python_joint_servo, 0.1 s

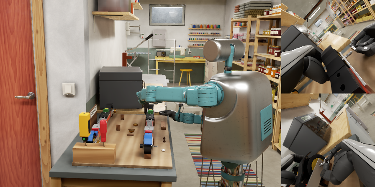R joints 22 23 -41 102 -49 -46 171, 595 -133 942, 82 58 0, 57 -81 -14, 6, tips 17 32 106, 18 62 107, 6 45 64. L joints 92 3 -104 48 118 -21 -27, 663 -83 949, 20 -27 -94, -54 77 -34, 6, tips 15 -33 124, 16 -64 125, 7 -45 63. Torso joints 303. Base. Camera -526 1469 1495, 61 -76 -21, -78 -63 1
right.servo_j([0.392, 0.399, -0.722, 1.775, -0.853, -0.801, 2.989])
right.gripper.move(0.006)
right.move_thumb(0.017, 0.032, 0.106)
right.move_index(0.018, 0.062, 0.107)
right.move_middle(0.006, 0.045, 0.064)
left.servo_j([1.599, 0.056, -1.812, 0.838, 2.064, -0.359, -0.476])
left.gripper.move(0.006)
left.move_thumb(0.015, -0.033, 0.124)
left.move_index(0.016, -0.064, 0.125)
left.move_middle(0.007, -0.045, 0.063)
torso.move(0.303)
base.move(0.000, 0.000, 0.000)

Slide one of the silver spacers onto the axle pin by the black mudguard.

right.servo_j([0.370, 0.375, -0.687, 1.775, -0.857, -0.776, 2.959])
right.gripper.move(0.000)
right.move_thumb(0.018, 0.035, 0.105)
right.move_index(0.019, 0.059, 0.106)
left.servo_j([1.601, 0.057, -1.816, 0.843, 2.063, -0.357, -0.471])
left.gripper.move(0.000)
left.move_thumb(0.017, -0.052, 0.117)
left.move_index(0.019, -0.046, 0.118)
